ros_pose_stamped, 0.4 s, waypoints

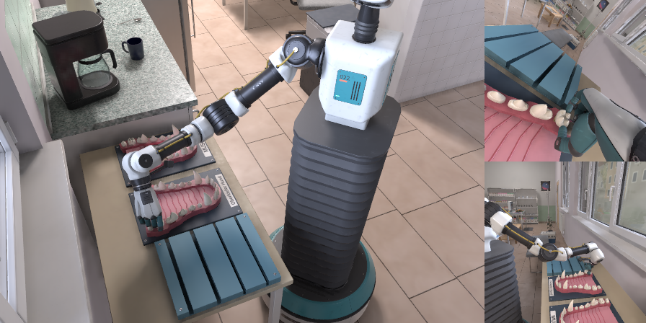R 511 -465 16, 4 5 -100, 67 74 6, 17, tips 17 24 107, 18 68 108, 7 45 64, -10 42 58, -22 41 52. Base. Camera 1180 159 1145, -65 -31 -69, -42 91 0
pose: {position: {x: 0.5111, y: -0.4654, z: 0.0159}, orientation: {x: 0.363, y: 0.931, z: 0.029, w: 0.009}}
gripper: {position: 0.0167}
thumb: {thumb_x: 0.0170, thumb_y: 0.0245, thumb_z: 0.1068}
index: {index_x: 0.0177, index_y: 0.0679, index_z: 0.1078}
middle: {middle_x: 0.0066, middle_y: 0.0446, middle_z: 0.0643}
ring: {ring_x: -0.0104, ring_y: 0.0420, ring_z: 0.0576}
little: {little_x: -0.0218, little_y: 0.0415, little_z: 0.0519}
base: {forward: 0.0000, left: 0.0000, turn_left: 0.000}

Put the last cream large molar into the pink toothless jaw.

pose: {position: {x: 0.5111, y: -0.4656, z: 0.0049}, orientation: {x: 0.360, y: 0.932, z: 0.030, w: 0.009}}
gripper: {position: 0.0017}
thumb: {thumb_x: 0.0166, thumb_y: 0.0267, thumb_z: 0.1056}
index: {index_x: 0.0185, index_y: 0.0629, index_z: 0.1052}
ring: {ring_x: -0.0106, ring_y: 0.0418, ring_z: 0.0575}
little: {little_x: -0.0212, little_y: 0.0406, little_z: 0.0524}
base: {forward: 0.0001, left: 0.0000, turn_left: 0.000}
